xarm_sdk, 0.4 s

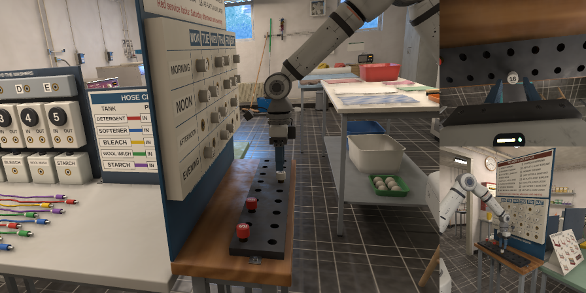R 569 50 927, -1 0 -100, 12 -99 -1, 44. Camera 400 917 1249, 36 -89 -28, -93 -36 -7
arm.set_servo_cartesian([568.8, 49.6, 927.0, -179.7, 0.4, 6.8])
arm.set_gripper_position(343)

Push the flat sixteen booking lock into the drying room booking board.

arm.set_servo_cartesian([569.2, 49.5, 896.6, -179.7, 0.5, 6.8])
arm.set_gripper_position(289)
